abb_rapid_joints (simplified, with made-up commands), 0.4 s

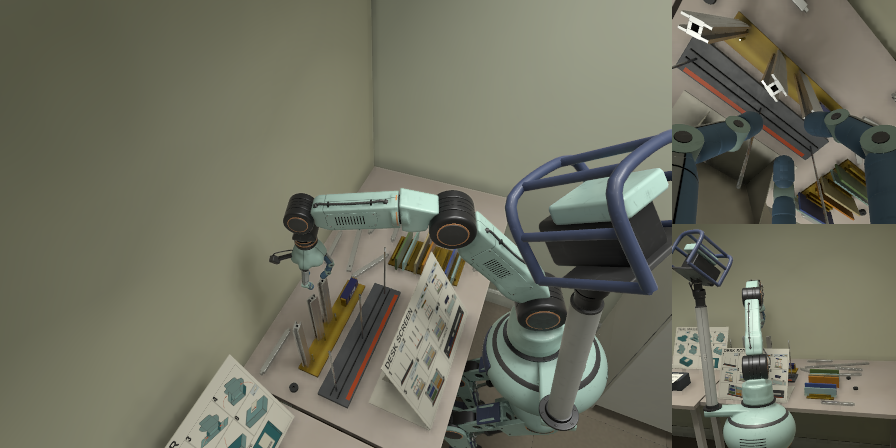R joints -8 26 61 -2 83 96, 558 73 312, 0 0 -100, 3 -100 0, 37, tips 0 -27 147, 23 13 146, -23 13 146. Torso joints 224. Base. Camera 229 728 1266, 24 -65 -72, -96 -27 -8
MoveAbsJ [-7.8,26.4,60.8,-1.5,83.3,96.3], v10, fine, tool0;
g_MoveTo 37.1;
Set_thumb [0.0,-27.0,146.7];
Set_index [22.9,13.1,146.1];
Set_middle [-22.8,13.1,146.1];
Set_torso [224.4];
Set_base [0.0,0.0,0.0];

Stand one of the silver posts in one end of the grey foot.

MoveAbsJ [-8.8,28.4,60.2,-1.6,82.0,114.2], v60, fine, tool0;
g_MoveTo 37.7;
Set_thumb [0.0,-27.3,146.7];
Set_index [23.2,13.2,146.2];
Set_middle [-23.2,13.2,146.2];
Set_base [-0.2,0.3,0.0];
